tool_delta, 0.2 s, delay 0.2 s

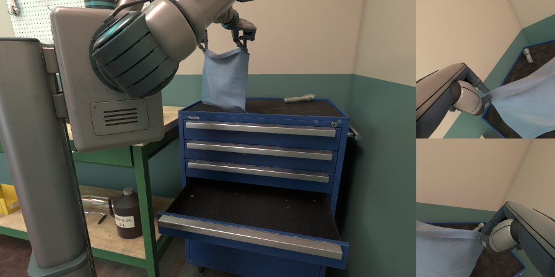R 140 -51 1030, 16 84 52, 79 -43 44, 0, tips 16 44 121, 16 58 121, 7 32 70, -8 28 64, -17 31 56. L -18 -53 1228, 27 95 15, -75 30 -59, 0, tips 16 -45 120, 17 -59 122, 7 -33 70, -8 -29 64, -17 -31 57. Camera 606, -1 30 95, 100 2 0

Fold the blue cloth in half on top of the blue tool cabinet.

R483534571496501500500t500513494i502484494m500500500r500500499l501500501 L496455567509497499500t503476487i505530487m500500500r499500499l501499502
